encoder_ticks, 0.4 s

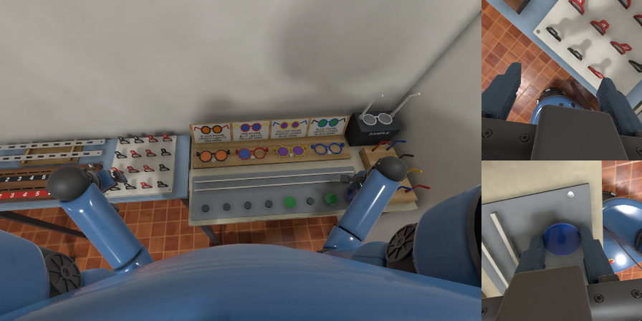R joints 41 -2 110 0 -107 48, 333 -439 30, 0 0 -100, -100 -1 0, 45. L joints 33 -8 136 0 -106 0, 369 399 155, 32 20 -93, 53 -85 0, 94. Torso joints 700. Base. Camera 95 -4 801, 47 -3 -88, -6 -100 0
2519,2022,3295,2045,828,2595,45,2418,1957,3601,2050,839,2042,94,700,0,0,2048

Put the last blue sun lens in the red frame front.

2426,2027,3341,2045,776,2687,40,2418,1957,3600,2050,840,2042,94,700,0,0,2048
